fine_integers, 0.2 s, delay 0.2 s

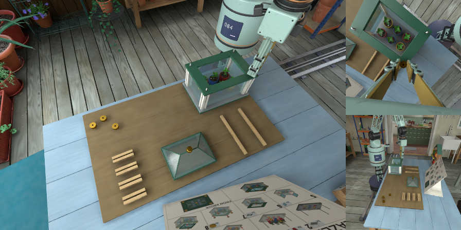R 513 298 181, 0 0 -100, -100 -5 0, 26. Base. Camera 1099 393 680, -37 -34 -86, -66 75 -1
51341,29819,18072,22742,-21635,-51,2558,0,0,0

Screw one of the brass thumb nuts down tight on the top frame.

51460,29832,18165,14329,-28001,44,1960,-8,12,1
